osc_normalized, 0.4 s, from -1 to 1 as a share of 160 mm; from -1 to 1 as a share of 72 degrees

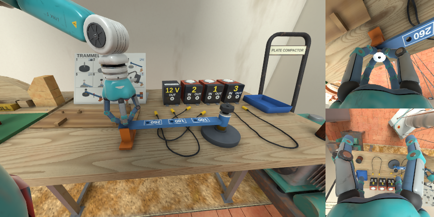R 422 -268 415, 0 0 -100, 0 100 0, 126, tips 0 -73 123, 72 0 123, 0 72 123, -72 0 123. L 311 317 90, 0 0 -100, 85 -53 0, 20, tips 0 16 122, 17 0 122, 0 -18 122, -17 0 123. Base. Head 36 28. Camera 150 54 277, 71 52 -47, 59 -81 0

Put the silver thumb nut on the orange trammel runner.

[0.000, 0.000, 0.000, 0.000, 0.000, 0.000, -1.00, 0.000, 0.000, 0.000, 0.000, 0.000, 0.000, 0.000, 0.000, 0.000, 0.000, 0.000, 0.000, 0.003, -0.001, -0.001, -0.003, 0.003, -0.652, 0.92, 0.000, 0.000, 0.000, 0.000, 0.000, 0.000, 0.000, 0.000, 0.000, 0.000, 0.000, 0.000, 0.000, 0.000, 0.000, 0.000, 0.000]
